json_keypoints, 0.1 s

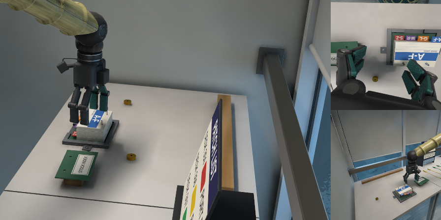R 544 -187 101, 0 -1 -100, 37 93 -1, 93. Base. Camera 699 -1526 698, 3 92 -39, 100 -1 6
{"arm": {"points": [543.8, -185.7, 221.3, 523.2, -239.4, 101.7, 565.2, -134.0, 101.0]}, "base": [0.0, 0.0, 0.000]}

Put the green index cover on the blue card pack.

{"arm": {"points": [541.8, -213.1, 221.0, 543.9, -271.5, 101.8, 540.4, -158.0, 100.3]}}
